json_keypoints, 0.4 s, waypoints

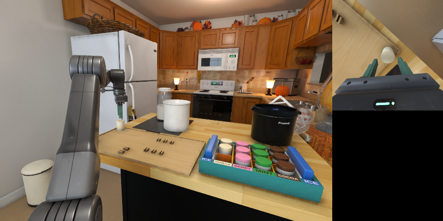R 377 578 102, 0 0 -100, 24 97 0, 57. Base. Camera 66 -331 337, 56 80 -22, 82 -57 2
{"arm": {"points": [377.1, 577.3, 221.8, 367.5, 540.0, 101.7, 386.0, 615.1, 101.8]}, "base": [0.0, 0.0, 0.000]}

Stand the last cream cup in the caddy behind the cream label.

{"arm": {"points": [378.2, 578.1, 183.4, 368.5, 540.9, 63.4, 387.0, 616.0, 63.5]}, "base": [0.0, -0.1, 0.000]}
